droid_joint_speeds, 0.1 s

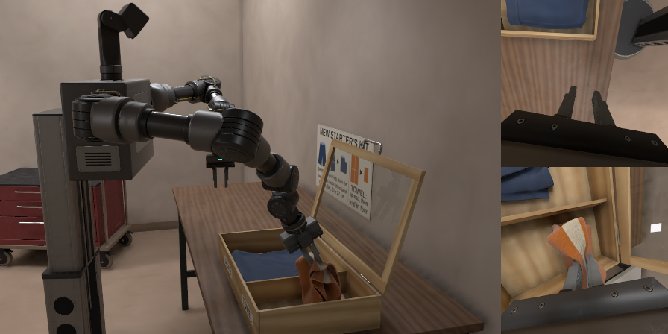R joints 88 24 -125 87 -36 -21 -132, 643 -199 172, 46 9 -88, 87 18 47, 12. L joints 101 55 -118 136 -72 -9 79, 361 339 264, 0 0 -100, -100 -2 0, 30. Torso joints 909. Base. Camera 416 -1403 717, 3 98 -22, 100 -4 -1

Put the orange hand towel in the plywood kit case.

[-0.22, 0.11, 0.19, 0.08, -0.10, -0.14, -0.11, 0.93, 0.01, 0.00, 0.00, 0.01, -0.01, 0.01, 0.02, 0.73, -0.003, 0.000, 0.000, 0.00]
